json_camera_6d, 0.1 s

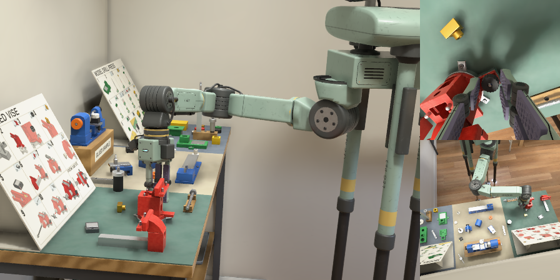R -138 142 1520, -2 99 11, 56 -8 83, 29. Base. Camera 1355, 4 -97 -24
{"arm": {"position": [-0.138, 0.142, 1.520], "rotation": [-0.832, -0.076, 0.550, 0.555, -0.077, 0.828], "gripper": 0.029}, "base": [0.000, 0.000, 0.000]}

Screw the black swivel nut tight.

{"arm": {"position": [-0.138, 0.142, 1.520], "rotation": [-0.992, -0.035, 0.122, 0.125, -0.103, 0.987], "gripper": 0.029}, "base": [0.000, 0.000, 0.000]}
